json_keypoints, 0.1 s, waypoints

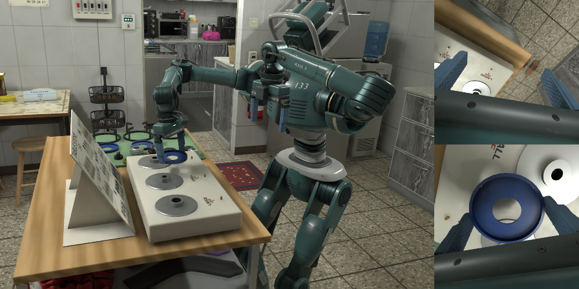R 490 -168 128, -7 12 -99, 93 36 -2, 103. L 332 118 297, 0 0 -100, 0 100 0, 110. Base. Camera 1144 882 632, -59 -73 -35, -79 62 4
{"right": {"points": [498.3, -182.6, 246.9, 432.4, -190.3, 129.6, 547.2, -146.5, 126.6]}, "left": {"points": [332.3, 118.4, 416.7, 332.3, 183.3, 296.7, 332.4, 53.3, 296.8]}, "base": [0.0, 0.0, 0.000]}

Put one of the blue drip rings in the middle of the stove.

{"right": {"points": [553.2, -135.9, 245.2, 493.0, -140.4, 126.8, 599.2, -98.9, 126.1]}, "left": {"points": [332.2, 118.5, 416.5, 332.2, 183.3, 296.4, 332.2, 53.3, 296.7]}, "base": [0.4, 0.2, 0.001]}
